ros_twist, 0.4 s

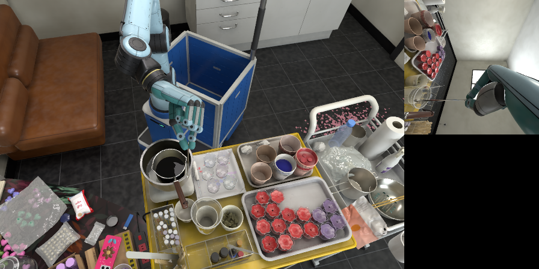R 700 480 1233, 65 50 -58, -49 85 19, 0, tips 17 46 148, 20 60 149, 7 54 74, -12 51 67, -26 50 61. Camera 978 690 1784, -48 -29 -83, -53 85 0

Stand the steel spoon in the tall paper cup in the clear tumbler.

twist: {linear: {x: 0.040, y: 0.229, z: -0.076}, angular: {x: -0.53, y: -0.16, z: -0.01}}
gripper: {position: 0.000}
thumb: {thumb_x: 0.000, thumb_y: 0.000, thumb_z: 0.000}
index: {index_x: 0.000, index_y: 0.000, index_z: 0.000}
middle: {middle_x: 0.000, middle_y: 0.000, middle_z: 0.000}
ring: {ring_x: 0.000, ring_y: 0.000, ring_z: 0.000}
little: {little_x: 0.000, little_y: 0.000, little_z: 0.000}
